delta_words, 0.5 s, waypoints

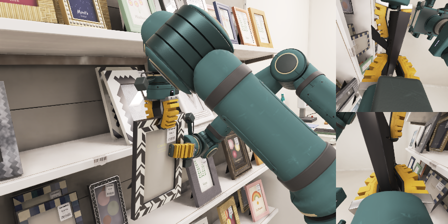R -2 206 799, -57 -14 -81, -80 -9 59, 7. L -19 131 764, 0 100 0, 78 0 -62, 11. Camera 1376, 0 13 99, 100 2 0

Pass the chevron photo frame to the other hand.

R tipaway 0 close 1 L right 0 tipaway 0 open 35
